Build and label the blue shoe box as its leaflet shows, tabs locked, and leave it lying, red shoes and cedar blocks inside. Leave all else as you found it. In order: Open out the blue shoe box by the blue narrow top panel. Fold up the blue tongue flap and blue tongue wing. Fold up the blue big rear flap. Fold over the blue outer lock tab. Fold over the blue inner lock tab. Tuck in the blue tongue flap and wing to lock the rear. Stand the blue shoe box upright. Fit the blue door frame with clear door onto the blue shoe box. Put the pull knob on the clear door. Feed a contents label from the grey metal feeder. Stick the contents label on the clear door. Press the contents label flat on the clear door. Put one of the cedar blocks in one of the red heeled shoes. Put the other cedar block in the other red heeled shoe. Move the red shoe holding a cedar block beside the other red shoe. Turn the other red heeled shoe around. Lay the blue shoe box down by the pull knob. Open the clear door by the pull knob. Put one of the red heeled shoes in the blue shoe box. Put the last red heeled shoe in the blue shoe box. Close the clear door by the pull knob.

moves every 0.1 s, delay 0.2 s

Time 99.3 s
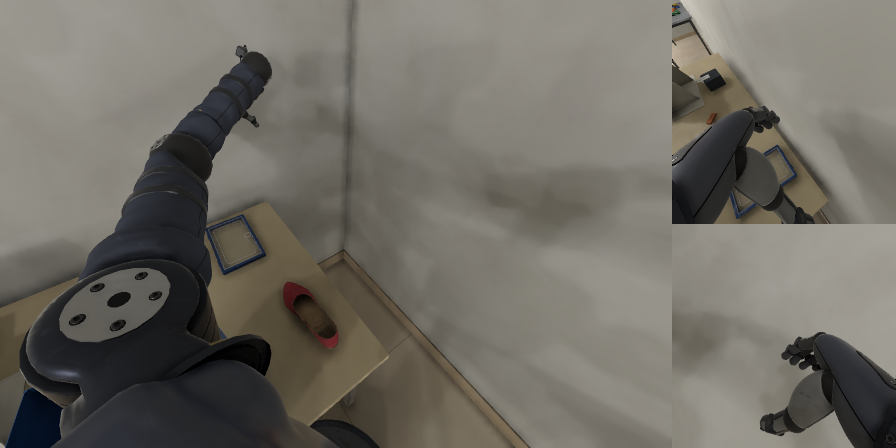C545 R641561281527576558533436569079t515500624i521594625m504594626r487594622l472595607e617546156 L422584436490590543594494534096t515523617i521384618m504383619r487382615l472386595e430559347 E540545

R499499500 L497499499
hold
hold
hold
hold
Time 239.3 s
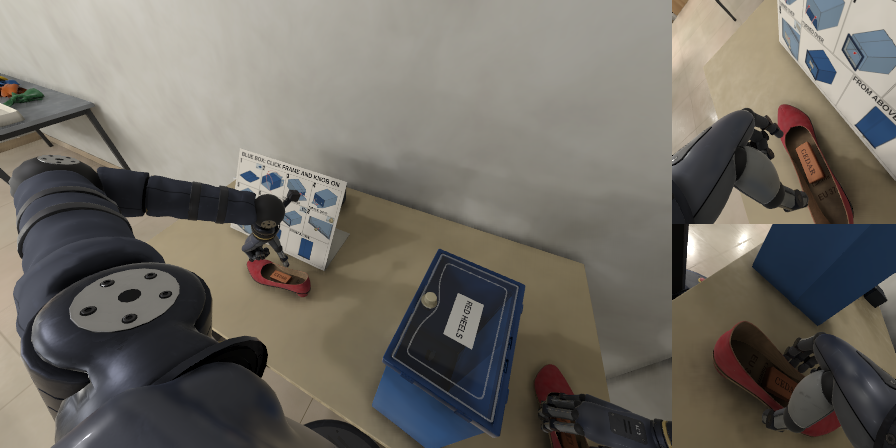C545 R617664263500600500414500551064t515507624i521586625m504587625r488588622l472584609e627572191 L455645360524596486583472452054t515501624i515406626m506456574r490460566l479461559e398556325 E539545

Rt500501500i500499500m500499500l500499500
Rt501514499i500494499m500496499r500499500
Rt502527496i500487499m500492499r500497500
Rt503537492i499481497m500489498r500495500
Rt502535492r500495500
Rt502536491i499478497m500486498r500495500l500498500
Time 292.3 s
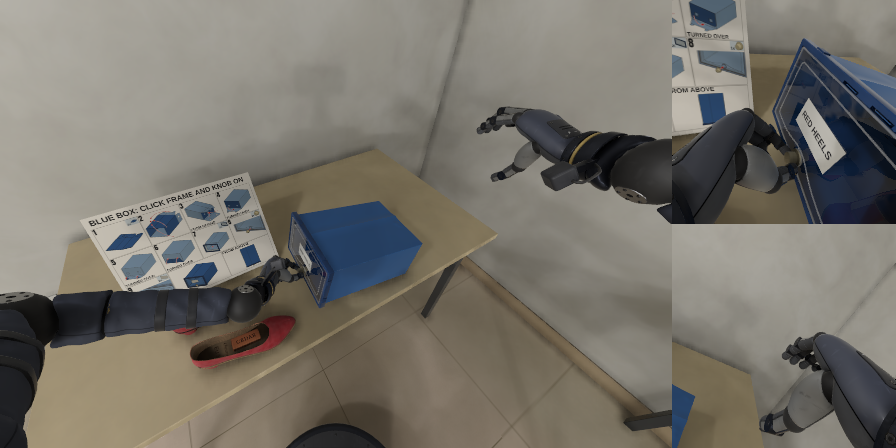C545 R575561360483577562480436574080t515499624i520594625m504595626r487595622l473593608e637556251 L473654353562571534548500412003t516466624i516439625m506455563r490458556l478458551e387586286 E500545

L500520498e505517491
L498514499e503513492
L499510500e503510493
L499507500e502507495
hold
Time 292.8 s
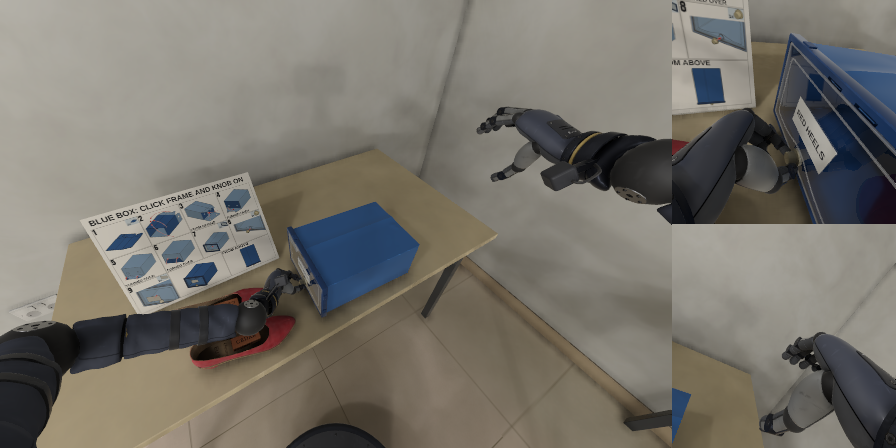C545 R575561360483577562480436574080t515499624i520594625m504595626r487595622l473593608e637556251 L473665352562570534548500412003t516466624i516439625m506455563r490458556l478458551e390598281 E500545

L500500499
hold
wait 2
L501499500 B500500501
R499500500 L502499501 B500500503
R497500501500499500500 L503500501500501500500 B500500505
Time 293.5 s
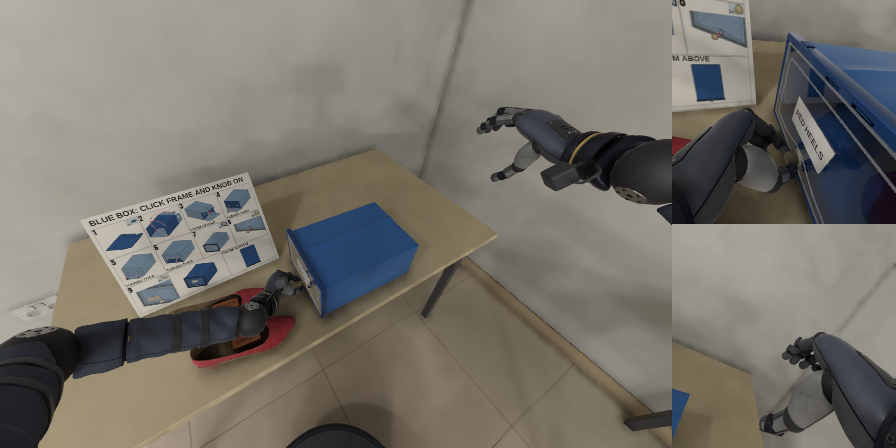C545 R575561360483577562480436574080t515499624i520594625m504595626r487595622l473593608e637556251 L473667352562570534548500412003t516466624i516439625m506455563r490458556l478458551e391600279 E500545

R495500502 L503500501 B500500508
R495500503500499500500 L503500501 B500500510
R494499503 L505500501500501500500 B500500512
R494499502500499500500 L508499501500502500500 B500500514
R495500502 L510499502500503501500 B500500516
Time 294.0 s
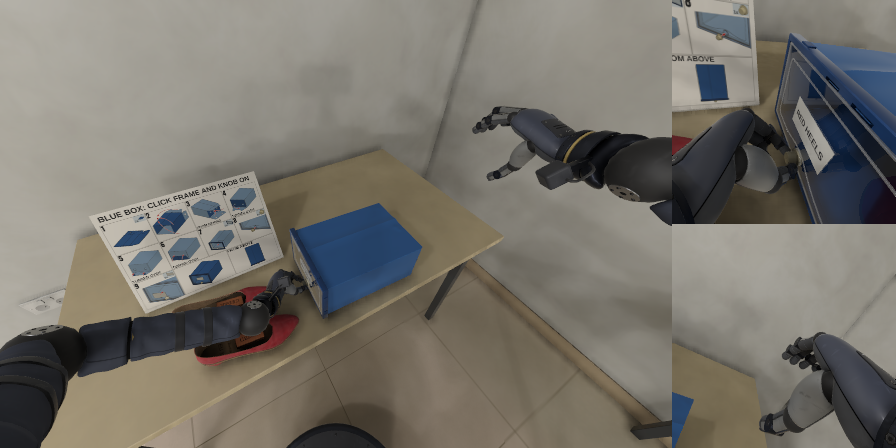C545 R573561361482577562479436574080t515499624i520594625m504595626r487595622l473593608e637557252 L474667352563570533547500412003t516465624i516439625m506455563r490458556l478458551e392600281 E500545

R496500502500499500500 L512500502500503501500 B500500517
R497500502 L514500502500503500500 B500500519
R497500501 L515499502500503500500 B500500520
R496500501500499500500 L516499503500503500500e509500509 B500500521
R497500501 L517500502500504500500e510499510 B500500522
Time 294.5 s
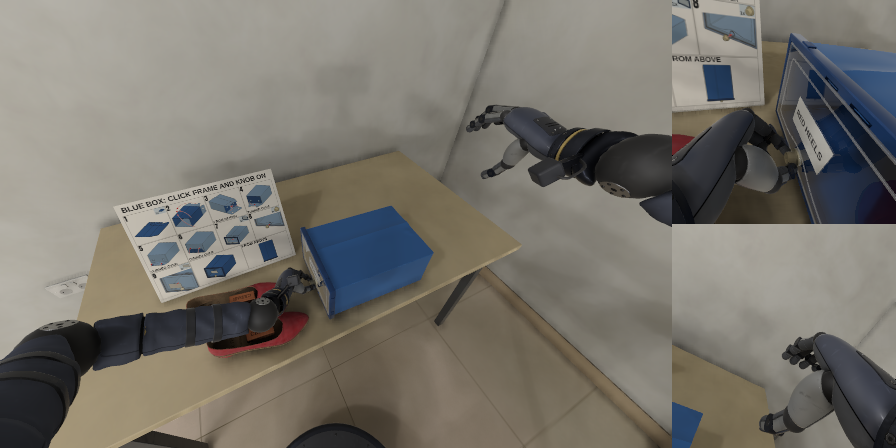C545 R571561362482577561478436574080t515499624i520594625m504595626r487595622l473593608e637558254 L481667353564571530542500409003t515465624i516439625m506455563r490458556l478458551e396601283 E500545

R498500501 L519500501500504500500e511501509 B500500523
R498500501 L519499502500504500500e511502508 B500500523
L520499502500504500500e512501509 B500500523
L520499501500504500500 B500500523
L521500501500505500500 B500500523
